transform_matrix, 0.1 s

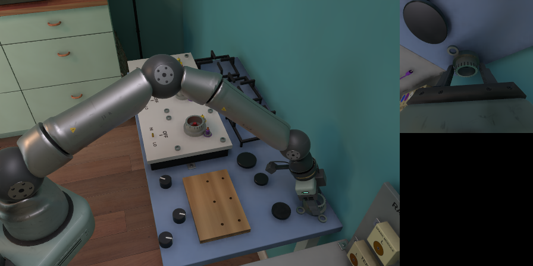R 473 -588 30, 10 -42 -90, 97 23 0, 61. Base. Camera -192 -582 854, 63 35 -69, 48 -88 0
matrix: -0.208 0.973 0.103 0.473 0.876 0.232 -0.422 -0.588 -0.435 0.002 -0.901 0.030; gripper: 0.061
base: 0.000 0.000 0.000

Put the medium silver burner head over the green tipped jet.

matrix: -0.208 0.973 0.103 0.473 0.876 0.232 -0.422 -0.588 -0.435 0.003 -0.901 0.030; gripper: 0.039
